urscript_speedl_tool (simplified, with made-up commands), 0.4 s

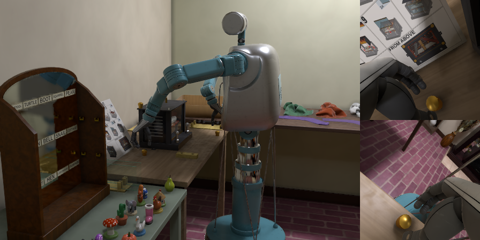R 231 576 2433, -19 98 6, 93 20 -30, 43, tips 15 18 125, 24 76 125, 7 76 125. L -186 586 2035, 21 98 -1, 98 -21 -3, 43, tips 15 -18 124, 23 -75 126, 6 -76 125. Base. Camera 644, 0 22 98, 100 0 0

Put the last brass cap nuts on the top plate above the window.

right: speedl(in_tool([0.002, 0.008, 0.015, 0.00, 0.00, -0.03]), a=5)
right: rq_move(140)
right: set_thumb([0.000, 0.000, 0.000])
right: set_index([0.000, 0.000, 0.000])
right: set_middle([0.000, 0.000, 0.000])
left: speedl(in_tool([0.000, 0.000, 0.000, 0.00, 0.00, 0.00]), a=5)
left: rq_move(141)
left: set_thumb([0.000, 0.000, 0.000])
left: set_index([0.000, 0.000, 0.000])
left: set_middle([0.000, 0.000, 0.000])
set_base([0.000, 0.000, 0.000])
